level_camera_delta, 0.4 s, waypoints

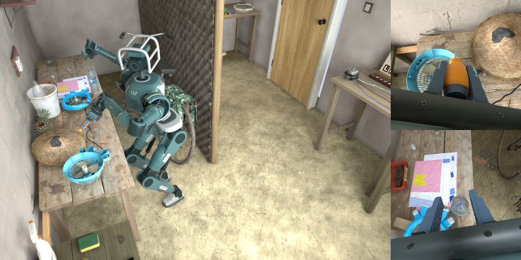R -860 1014 2239, -37 72 59, 84 -1 54, 45. L -653 1034 1362, -67 68 -29, -14 27 95, 30. Base. Camera 1349, -1 62 79, 100 1 0

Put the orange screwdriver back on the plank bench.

R500500500 L470532645511533507470
